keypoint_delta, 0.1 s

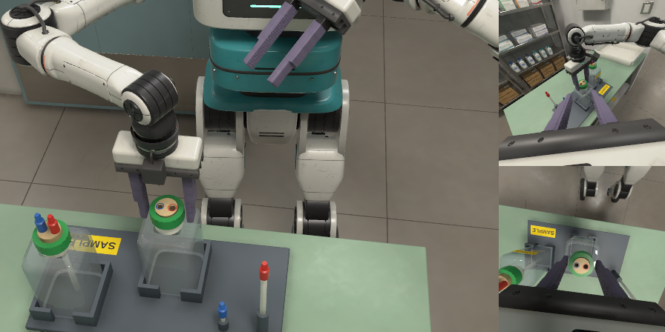R -136 879 665, 0 100 0, 99 0 -12, 68. L 25 689 807, -62 57 -54, -66 0 75, 48. Camera 1088, 0 75 66, 100 0 0

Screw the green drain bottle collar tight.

R500500500504500460495500540
